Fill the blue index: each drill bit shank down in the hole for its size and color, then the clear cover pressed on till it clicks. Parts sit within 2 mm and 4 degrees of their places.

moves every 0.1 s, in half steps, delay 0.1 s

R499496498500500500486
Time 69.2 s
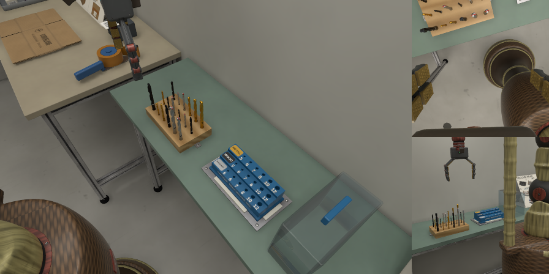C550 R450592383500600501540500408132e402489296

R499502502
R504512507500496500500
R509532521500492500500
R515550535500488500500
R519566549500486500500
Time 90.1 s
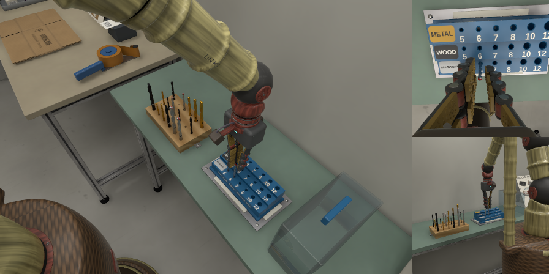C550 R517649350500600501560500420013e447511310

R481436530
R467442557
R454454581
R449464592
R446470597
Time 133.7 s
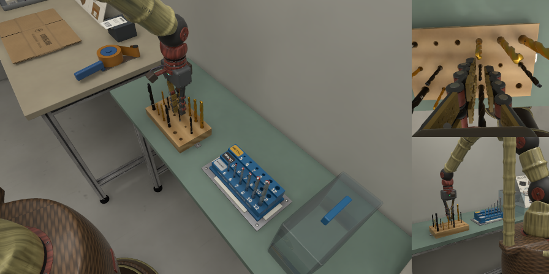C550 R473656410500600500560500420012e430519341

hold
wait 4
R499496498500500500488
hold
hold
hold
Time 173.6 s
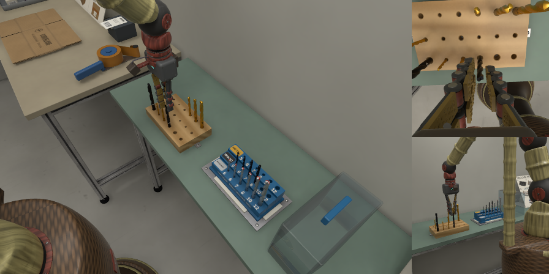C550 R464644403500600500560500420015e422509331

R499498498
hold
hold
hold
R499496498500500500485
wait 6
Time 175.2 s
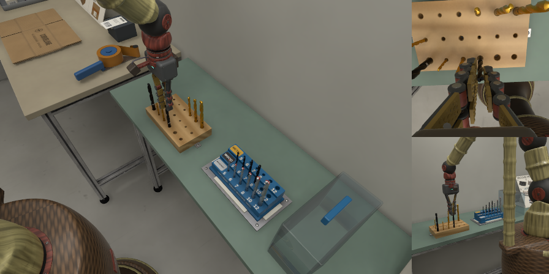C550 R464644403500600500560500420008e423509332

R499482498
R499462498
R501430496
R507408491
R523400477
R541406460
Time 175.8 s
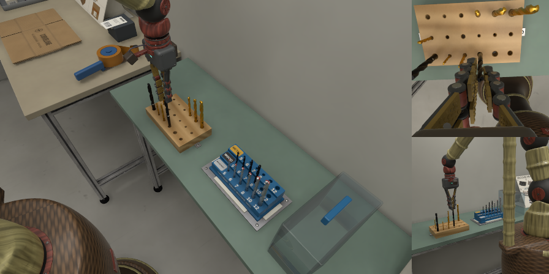C550 R465633402500600500560500420008e420505327

R560422442
R573436433
R580454425
R582460423
R583468422
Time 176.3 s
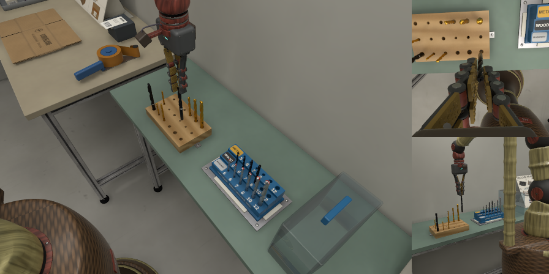C550 R480615389500600501560501420008e421499315

R583472422
R583476420
R585478420501500498500
R586478418
R586480418
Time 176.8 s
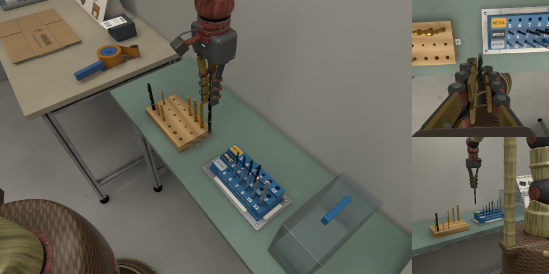C550 R501608369500600501560501420008e426498307

R585482420
R585488420
R585492420
R583500422
R571512433
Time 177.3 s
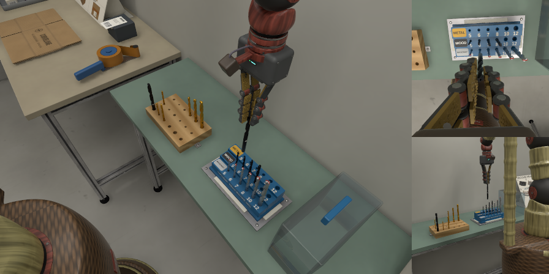C550 R523605349500600501560501420008e436500302

R555526447
R530544467
R511552484
R499546496
R498528499
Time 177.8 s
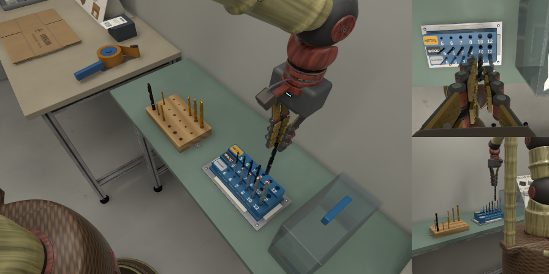C550 R535614338500600500560500420008e445504301

R498510499
R499502498
hold
hold
hold
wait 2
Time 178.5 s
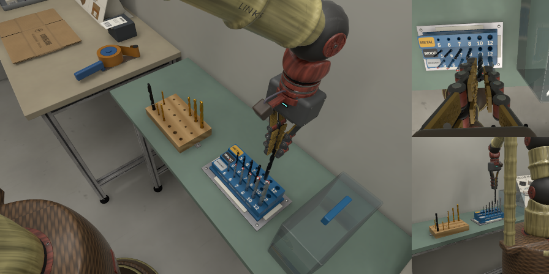C550 R535618338501600500560500420008e446505301

R499512498
R499530498
R497546497
R498550499
R497546497
R499536498
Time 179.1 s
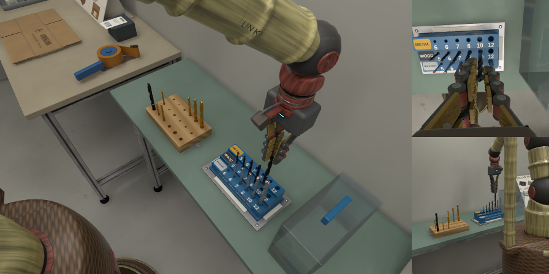C550 R535626338500600500560500420008e449508303

R499528498
R499526498
R497528497
R499528498
R499522498
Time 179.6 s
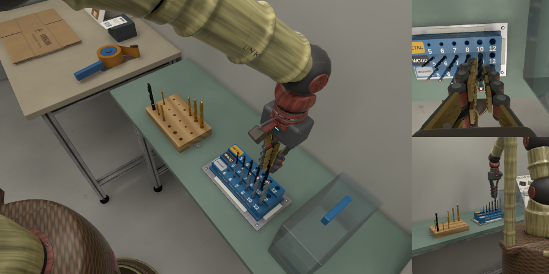C550 R535635338500600500560500420008e452511304

R499512498
hold
hold
R499500498500500500510
R499500498500500500508
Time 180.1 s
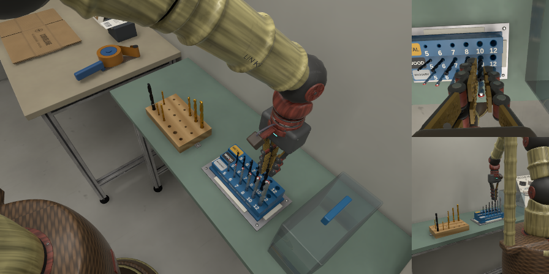C550 R535639339501600500560500420008e453512304

hold
hold
hold
hold
hold
hold
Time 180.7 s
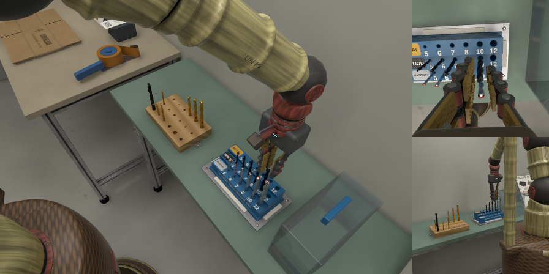C550 R535640339501600500560500420017e454513305

hold
R499482498
R499466498
R498448499
R493444504500500500503
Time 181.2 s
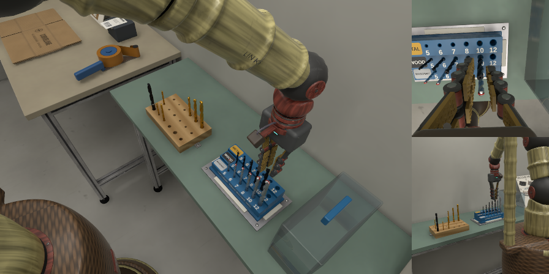C550 R535637339501600500560500420017e452511304

R473448523
R452460545
R432470564
R421478573
R416482578
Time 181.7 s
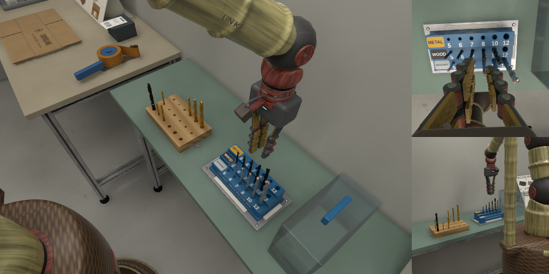C550 R527626347501600500560500420019e444506305

R416486578
R417488578
R417490578
R417490578
R416492578
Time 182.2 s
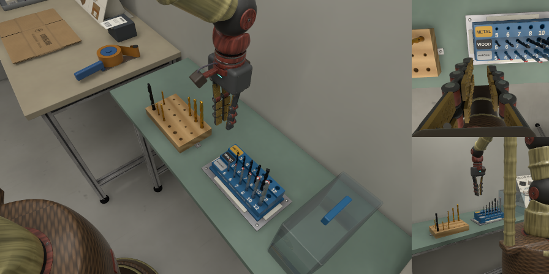C550 R506623368501600500560499420020e433502311

R416492578
R416494578
R417494578
R416496578
R416496578
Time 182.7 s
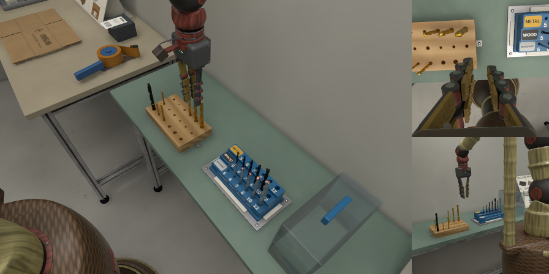C550 R485622388501600500560499420020e425502318

R416496578
R417498578
R417504578
R418512577
R420518575
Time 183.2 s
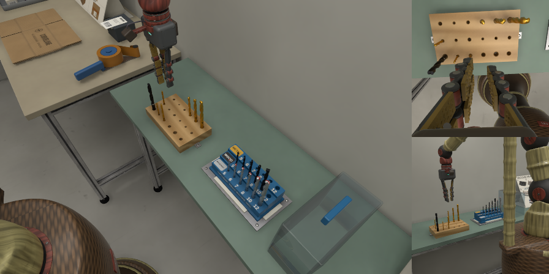C550 R464622409501600500560499420020e418504327

R430530563
R445542549
R470552527
R487558509
R499548498
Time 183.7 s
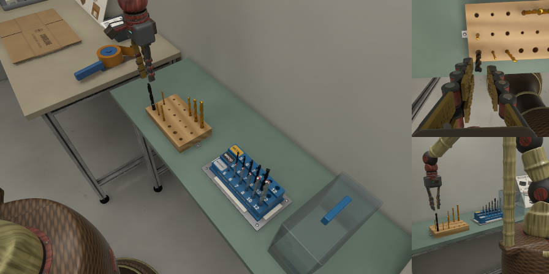C550 R448632424501600500560499420020e415510339

R499530496
R499510496
R499502496500500500500
hold
hold
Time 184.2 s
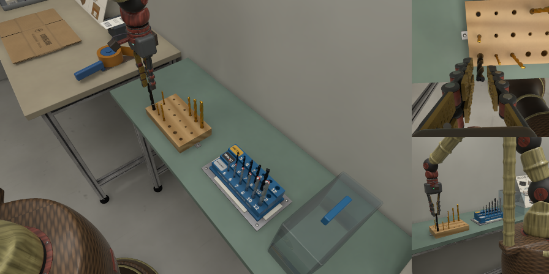C550 R448639424500600500560500420020e416513341

hold
R499496498
hold
hold
R499496498500500500480
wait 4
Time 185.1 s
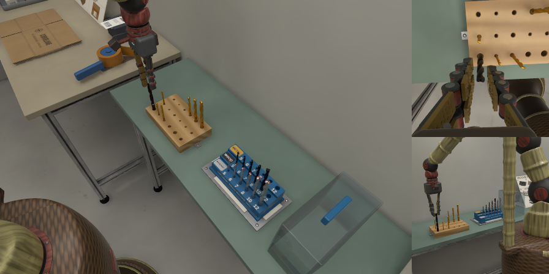C550 R448639425500600500560500420019e416513342

hold
hold
hold
hold
hold
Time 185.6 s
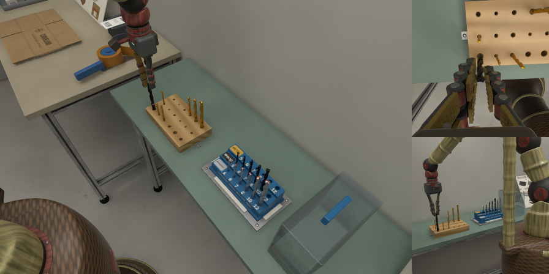C550 R448639425500600500560500420011e416513342

hold
hold
R499482498
R499464498
R499432498
R502408494
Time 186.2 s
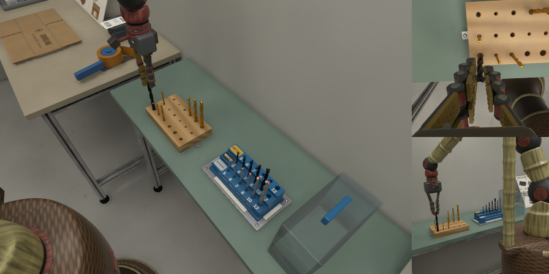C550 R448637425500600500560500420011e416512341

R510390488
R519392476
R538404461
R553422444
R568444430
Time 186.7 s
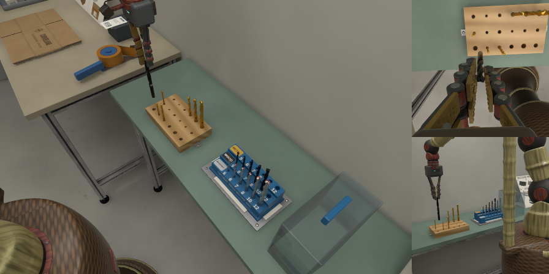C550 R452613421500600501560500420011e414503330

R574462423
R577474418
R579478419
R579478419
R579478419
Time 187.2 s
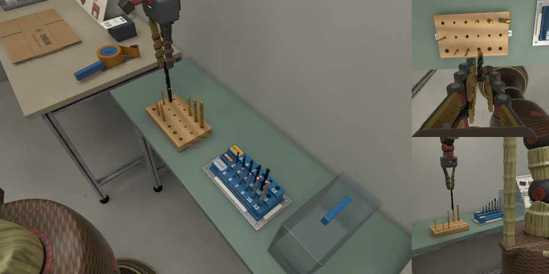C550 R471604402500600501560501420011e417498318

R577478418
R577480418
R577480418
R579480419
R579480419
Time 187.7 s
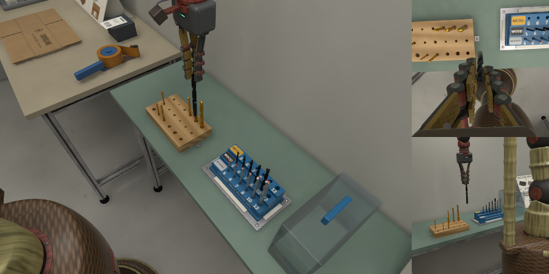C550 R491599382500600500560500420011e422497310

R579482419
R579482419501500498500
R579484419
R580486417
R580488417
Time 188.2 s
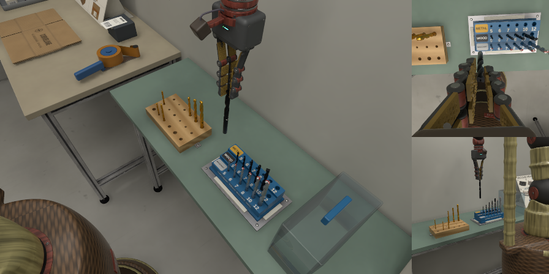C550 R511595362500600501560501420011e428497304

R579490419
R577496420
R576504422
R569512426
R551524444
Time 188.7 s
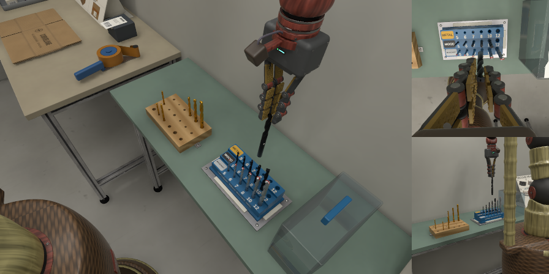C550 R531595341500600501560501420011e438500299

R531538463
R513552483
R502558494
R498548499
R498528499
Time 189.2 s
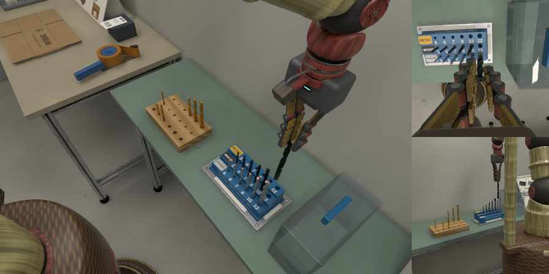C550 R540606333500600500560500420011e445504299

R496510499
hold
hold
R499496498
hold
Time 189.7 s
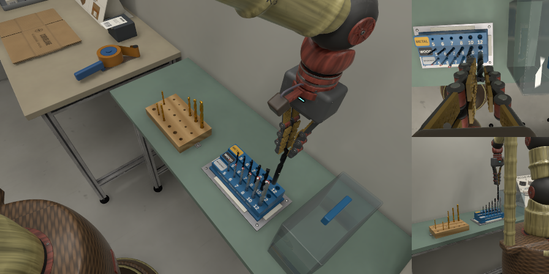C550 R539610333501600500560500420011e446504299

hold
hold
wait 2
R499514498
R499536498
R499556498
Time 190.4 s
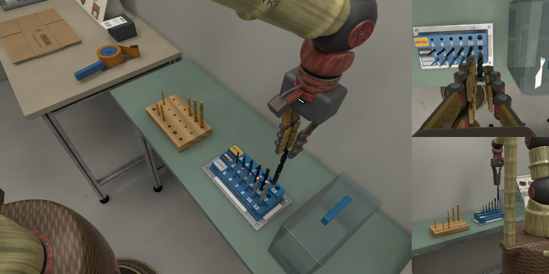C550 R540612333501600500560500420011e446505299

R499560498
R499556498
R497546497
R497532497
R497526497
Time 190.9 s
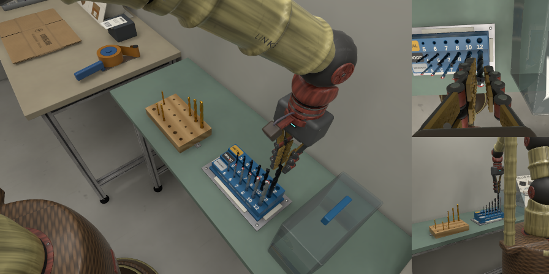C550 R540627333501600500560500420011e451509301

R498526499
R498528499
R499524498
R499514498
hold
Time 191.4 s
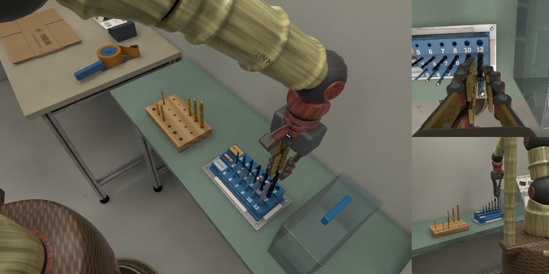C550 R540634333501600500560500420011e454512302

Re519498507
hold
hold
hold
R499500498500500500510
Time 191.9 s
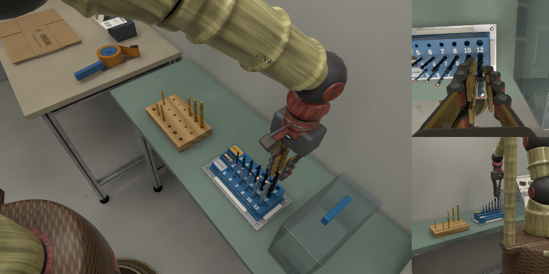C550 R540634333500600500560500420011e454511302

R499500498500500500508
hold
hold
hold
hold
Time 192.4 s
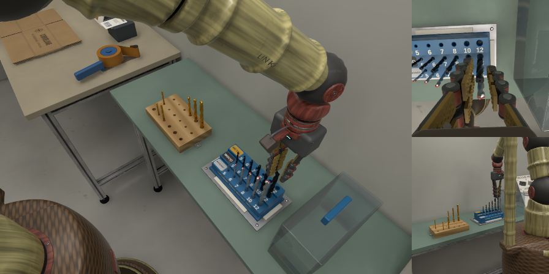C550 R540635333500600500560500420019e455511302

hold
hold
hold
hold
R499482498
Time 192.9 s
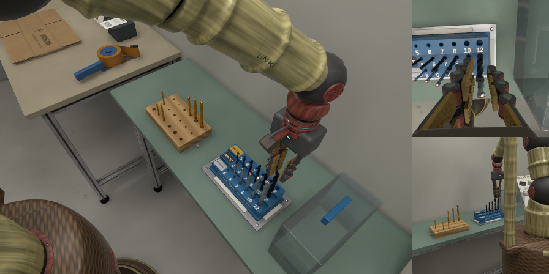C550 R540635333500600500560500420019e455511302

R497466497
R496450499
R491446504500500500493
R474450524
R454462543
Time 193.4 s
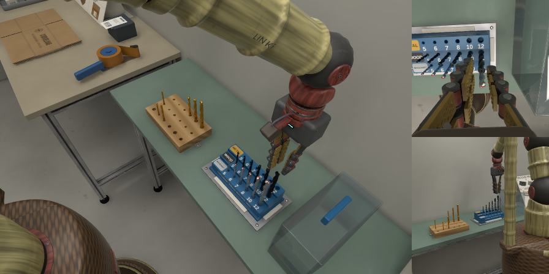C550 R539625334501600500560500420019e451508301

R433478562
R421486573
R416494578
R418496577
R418500577
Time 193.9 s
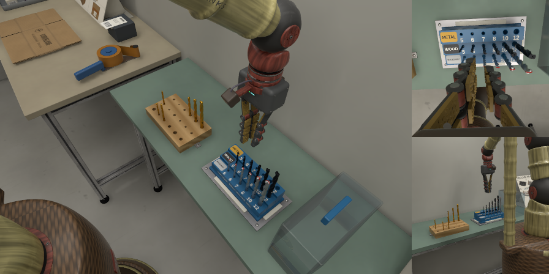C550 R521622352501600500560499420012e440503305

R419504575
R416506576
R416506576
R418506577
R419508575
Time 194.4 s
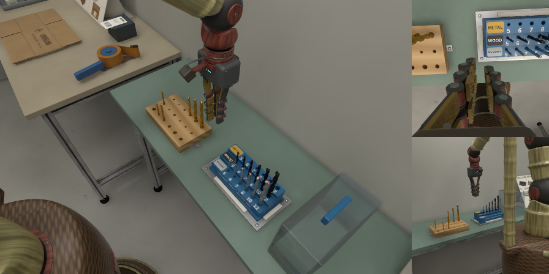C550 R500624372501600500560499420012e431502312

R419510575
R419510575
R419510575
R419512575
R419516575
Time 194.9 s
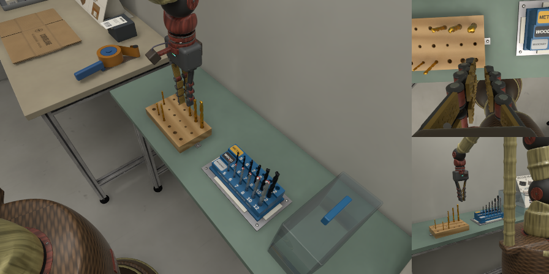C550 R480627392501600500560499420012e425502320

R419518575
R420522575
R422528571
R431536561
R444544551
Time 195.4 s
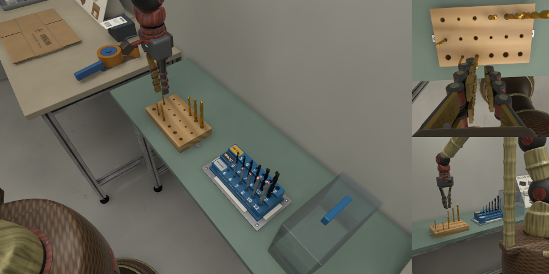C550 R459633411501600500560499420012e419506331

R467556530
R484566512
R498570499
R499566496
R499550496
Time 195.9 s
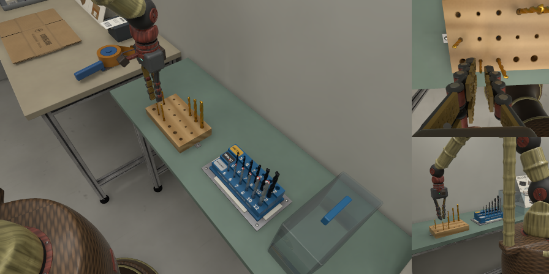C550 R453649418500600500560500420012e419514341

R499530498
R499510498
R499502496
hold
hold
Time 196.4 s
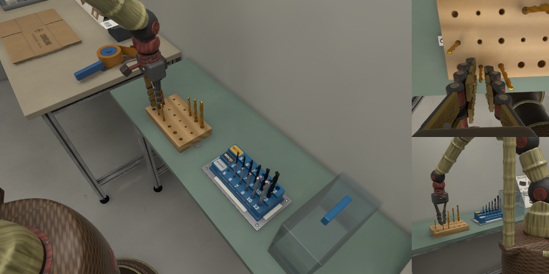C550 R453656418500600500560500420012e421517344

hold
R499496498
hold
hold
R499496498500500500488
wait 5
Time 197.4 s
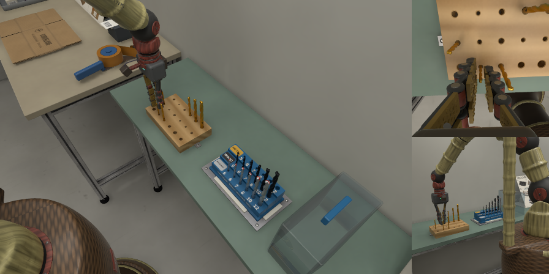C550 R453656418500600500560500420008e421518344

hold
hold
hold
hold
hold
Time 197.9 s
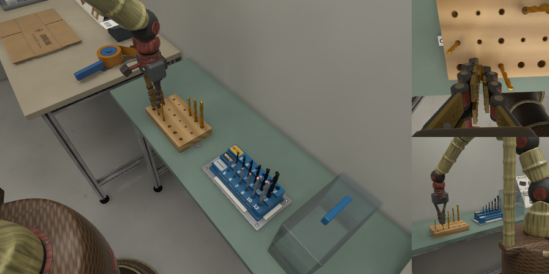C550 R453656418500600500560500420003e421518344

hold
R499482498
R499464498
R499432498
R499410496
R504392495
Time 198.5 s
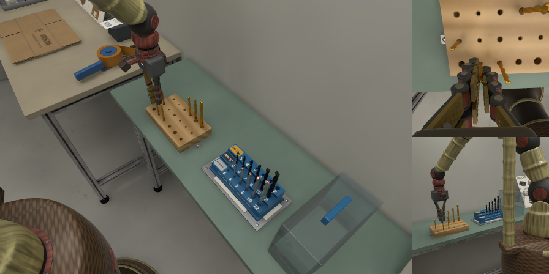C550 R453650417500600500560500420003e420515342

R512392489
R532404476
R555422461
R575446447
R586464437
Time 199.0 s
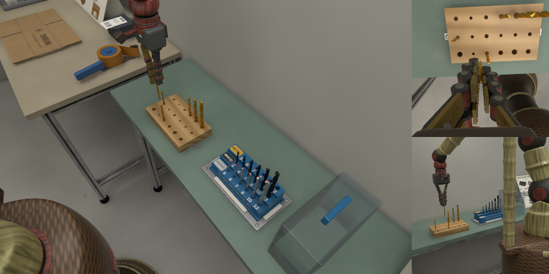C550 R459626413500600501560501420003e418505330

R590480432
R591490430
R591496430
R592496431
R592496431
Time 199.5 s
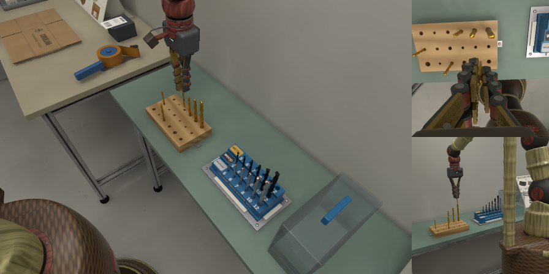C550 R482621397499600501560501420003e425503322

R592496431
R591498430
R591500430
R590504432
R589508434
